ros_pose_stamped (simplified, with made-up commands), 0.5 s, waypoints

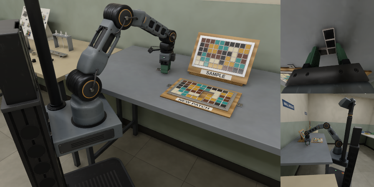R 546 142 17, 0 0 -100, 73 69 0, 48. Base. Camera -66 -810 500, 37 79 -50, 90 -43 -1
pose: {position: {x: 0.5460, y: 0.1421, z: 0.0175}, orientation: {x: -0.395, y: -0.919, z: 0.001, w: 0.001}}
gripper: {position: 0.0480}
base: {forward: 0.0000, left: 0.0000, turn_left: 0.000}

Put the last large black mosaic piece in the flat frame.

pose: {position: {x: 0.5484, y: 0.1119, z: 0.0506}, orientation: {x: -0.337, y: -0.942, z: 0.001, w: 0.000}}
gripper: {position: 0.0380}
base: {forward: 0.0001, left: 0.0001, turn_left: 0.000}
